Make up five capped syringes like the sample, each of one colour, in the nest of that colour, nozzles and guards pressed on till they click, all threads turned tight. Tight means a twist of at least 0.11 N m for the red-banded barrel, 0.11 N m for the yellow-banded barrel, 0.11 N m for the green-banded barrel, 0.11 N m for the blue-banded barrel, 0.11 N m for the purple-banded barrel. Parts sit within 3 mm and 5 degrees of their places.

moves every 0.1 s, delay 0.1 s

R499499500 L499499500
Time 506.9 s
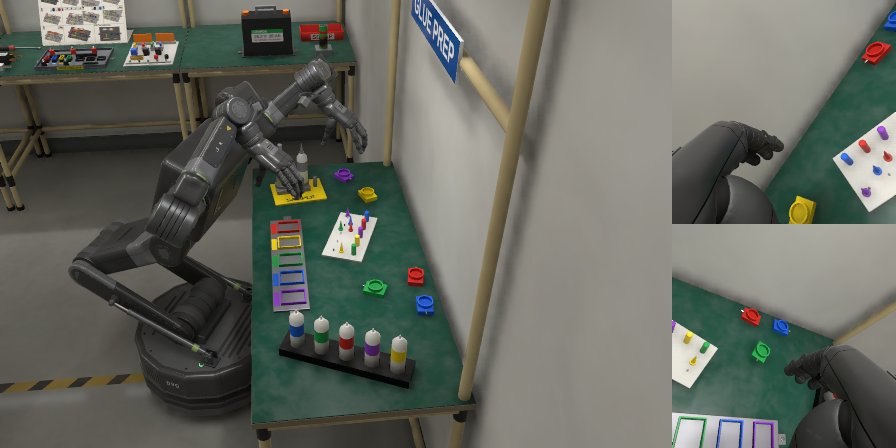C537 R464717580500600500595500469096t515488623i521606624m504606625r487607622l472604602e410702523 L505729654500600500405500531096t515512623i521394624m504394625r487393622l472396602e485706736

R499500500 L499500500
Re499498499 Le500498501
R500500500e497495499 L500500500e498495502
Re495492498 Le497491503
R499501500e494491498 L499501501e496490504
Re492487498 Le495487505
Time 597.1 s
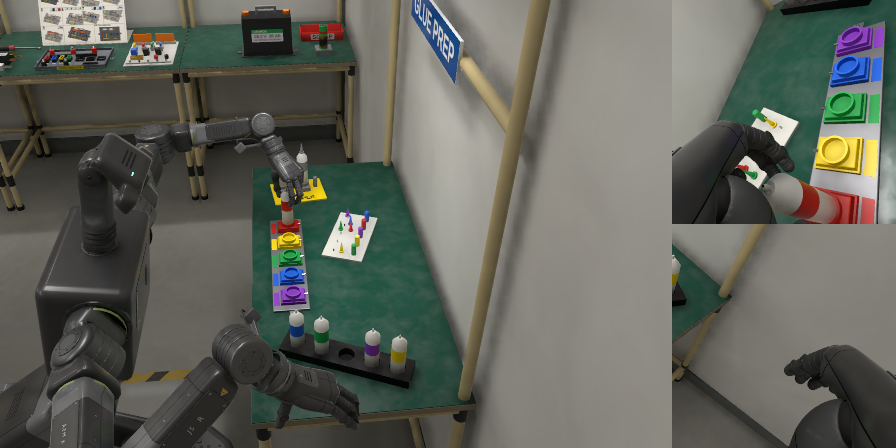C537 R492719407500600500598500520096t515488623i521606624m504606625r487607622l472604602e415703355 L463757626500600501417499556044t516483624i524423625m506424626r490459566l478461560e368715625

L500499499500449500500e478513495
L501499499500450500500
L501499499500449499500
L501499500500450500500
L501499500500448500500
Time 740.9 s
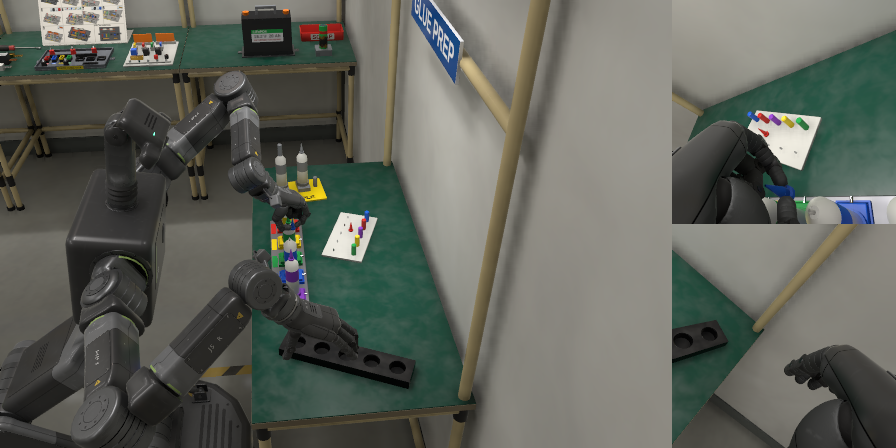C537 R493719444500600500598500520096t515488623i521606624m504606625r487607622l472604602e416704392 L471745571501600501416501445003t518466606i518442608m506455563r490458556l478458551e433677632

L497503498500501500500
hold
hold
hold
L500501501
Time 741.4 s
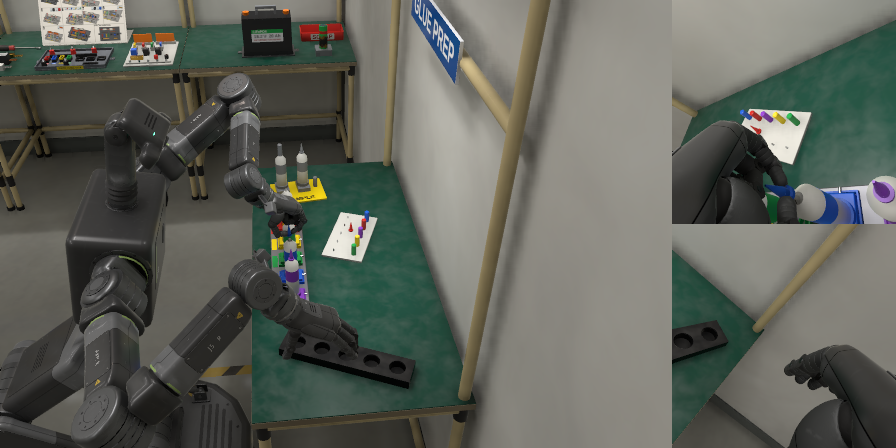C537 R493719445500600500598500520096t515488623i521606624m504606625r487607622l472604602e416704392 L470747569500600501415501447003t518466606i518442608m506455563r490458556l478458551e435678630

L500503501
L500504501
L499503501
hold
hold
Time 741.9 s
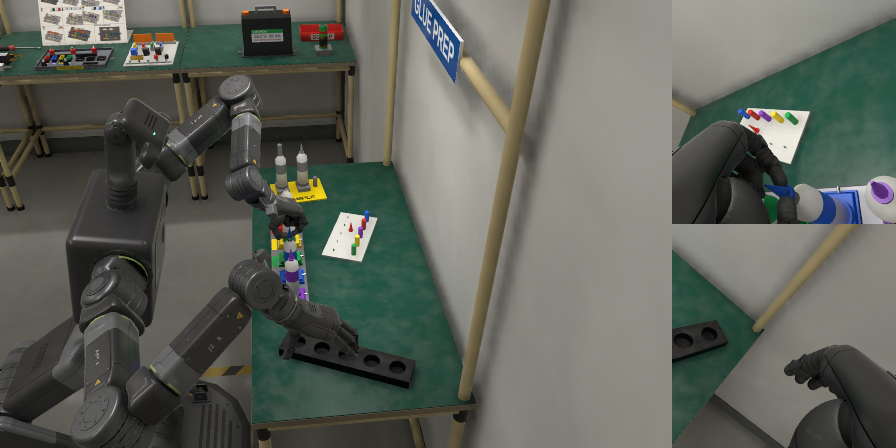C537 R493719445500600500598500520096t515488623i521606624m504606625r487607622l472604602e416704392 L470749569500600501415500447003t518466606i518442608m506455563r490458556l478458551e436679630

Lt500495498i501507497r500499500
hold
hold
L499499502
hold
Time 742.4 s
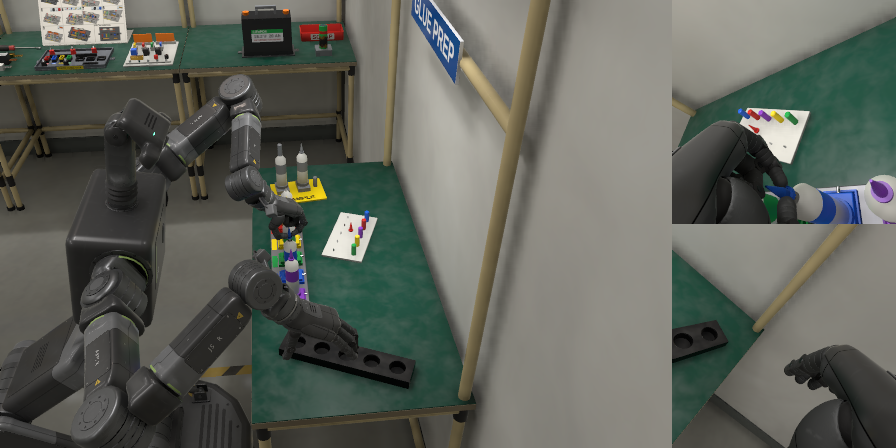C537 R493719445500600500598500520096t515488623i521606624m504606625r487607622l472604602e416704392 L470749569500600501415500447003t517467607i518443609m506455563r490457556l478458551e436679630

L498501502
L498502501
L499502501
L499502501
hold
